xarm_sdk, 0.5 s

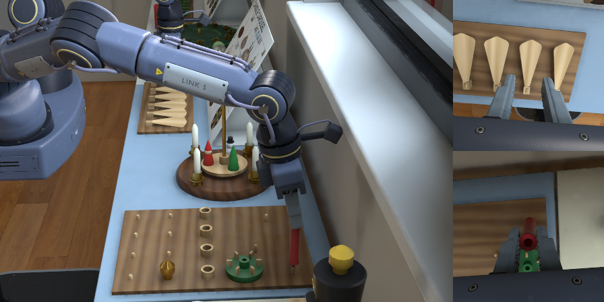R 609 -532 125, 21 0 -98, 0 -100 0, 18. L 393 185 124, 0 0 -100, 0 -100 0, 30. Base. Camera 442 -1519 743, 5 90 -44, 100 -6 -1
right.set_servo_cartesian([609.3, -531.5, 125.5, 180.0, -12.1, -0.2])
right.set_gripper_position(139)
left.set_servo_cartesian([393.5, 184.7, 124.0, -179.9, 0.1, 0.0])
left.set_gripper_position(232)
base.move(0.0, 0.0, 0.0)

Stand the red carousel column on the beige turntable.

right.set_servo_cartesian([603.9, -512.2, 136.7, 179.9, -12.1, -0.2])
right.set_gripper_position(93)
left.set_servo_cartesian([393.5, 184.6, 124.0, -179.9, 0.1, 0.0])
base.move(0.0, -0.2, 0.0)
